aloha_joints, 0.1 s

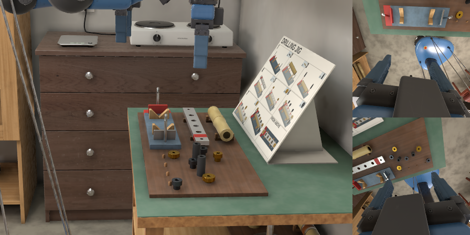R joints -37 25 82 0 -108 37, 483 86 1032, 0 0 -100, 0 -100 0, 94. L joints 40 -15 130 0 -115 -40, 269 378 1026, 0 0 -100, 0 -100 0, 94. Torso joints 845. Base. Camera 474 -1170 1295, -3 95 -31, 100 4 4
[0.704, -0.259, 2.272, 0.001, -2.010, -0.704, 1.00, -0.639, 0.437, 1.440, -0.001, -1.877, 0.639, 1.00, 0.845, 0.000, 0.000, 0.000]

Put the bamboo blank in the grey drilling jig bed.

[0.689, -0.270, 2.287, -0.003, -2.010, -0.691, 1.00, -0.631, 0.425, 1.460, 0.003, -1.882, 0.632, 1.00, 0.845, 0.004, 0.021, 0.020]
